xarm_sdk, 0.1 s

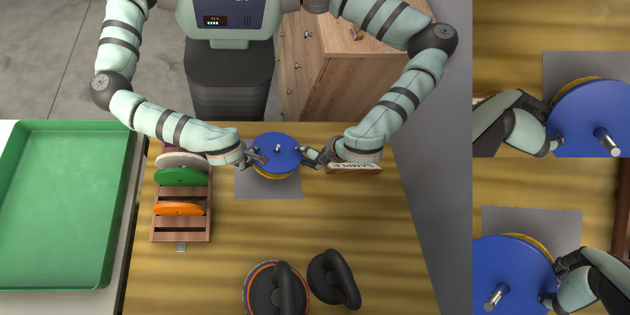R 461 78 83, -63 62 -46, 33 -32 -89, 10, tips 12 31 103, 21 53 106, 5 54 107. L 459 194 82, -59 -66 -46, -31 -34 89, 9, tips 12 -32 103, 21 -52 106, 6 -54 107. Base. Camera 773 9 715, -42 2 -91, 1 100 2
right.set_servo_cartesian([460.7, 77.5, 83.2, -117.6, -0.1, 45.3])
right.set_gripper_position(107)
right.move_thumb(11.9, 30.5, 103.4)
right.move_index(21.3, 52.5, 105.8)
right.move_middle(5.0, 54.0, 107.3)
left.set_servo_cartesian([459.2, 194.1, 81.5, 117.3, -0.3, -42.0])
left.set_gripper_position(96)
left.move_thumb(11.7, -31.6, 103.4)
left.move_index(20.7, -52.5, 106.4)
left.move_middle(6.0, -54.1, 107.3)
base.move(0.0, 0.0, 0.0)

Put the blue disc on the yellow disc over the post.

right.set_servo_cartesian([459.7, 74.4, 80.3, -122.7, 0.0, 45.1])
right.set_gripper_position(177)
right.move_thumb(12.4, 25.0, 103.8)
right.move_index(20.8, 55.1, 105.3)
right.move_middle(5.2, 55.4, 105.2)
left.set_servo_cartesian([458.3, 196.6, 78.5, 122.3, -0.2, -42.0])
left.set_gripper_position(172)
left.move_thumb(12.1, -25.5, 103.9)
left.move_index(20.3, -55.4, 105.4)
left.move_middle(4.9, -56.0, 105.3)
base.move(0.1, 0.0, 0.0)
